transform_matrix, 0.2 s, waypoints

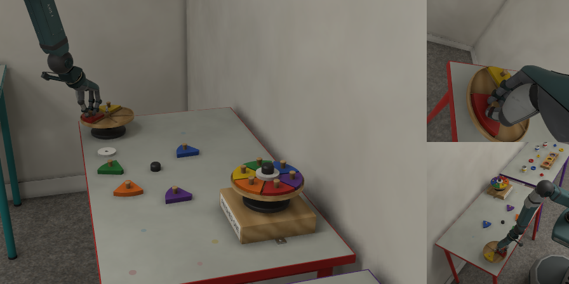R 402 378 89, 2 0 -100, 68 73 1, 4, tips 16 35 124, 24 54 125, 6 54 124. Base. Camera 471 -1396 761, 18 89 -41, 98 -19 0
matrix: -0.733 0.680 0.018 0.402 0.680 0.734 0.000 0.378 -0.013 0.012 -1.000 0.089; gripper: 0.004; thumb: 0.016 0.035 0.124; index: 0.024 0.054 0.125; middle: 0.006 0.054 0.124
base: 0.000 0.000 0.000

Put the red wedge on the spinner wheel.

matrix: -0.727 0.687 0.023 0.398 0.687 0.727 0.002 0.410 -0.015 0.017 -1.000 0.090; gripper: 0.000; thumb: 0.015 0.042 0.122; index: 0.022 0.051 0.123; middle: 0.006 0.052 0.123
